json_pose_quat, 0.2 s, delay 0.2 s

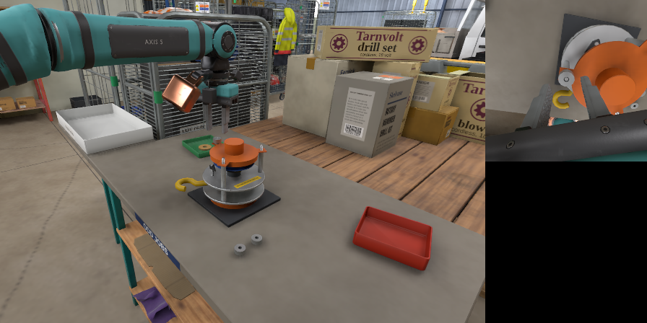R 713 81 197, 0 0 -100, 37 -93 0, 40. Base. Camera 260 -521 454, 61 66 -43, 74 -67 2
{"arm": {"position": [0.713, 0.081, 0.197], "rotation": [0.001, -0.982, -0.189, 0.001], "gripper": 0.040}, "base": [0.000, 0.000, 0.000]}

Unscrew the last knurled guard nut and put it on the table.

{"arm": {"position": [0.713, 0.082, 0.164], "rotation": [0.001, -0.982, -0.190, 0.001]}}
